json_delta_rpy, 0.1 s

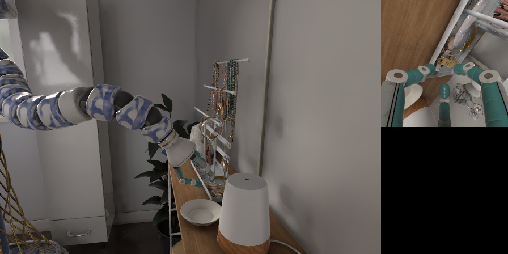R 909 -521 64, 66 2 -76, 76 0 66, 35, tips 0 -25 146, 22 13 147, -22 13 147. Camera 763 -1151 370, 15 96 -23, 99 -16 0

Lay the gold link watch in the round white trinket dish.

{"arm": {"position": {"x": -1.1, "y": -2.2, "z": -0.1}, "grip": 0.25}}
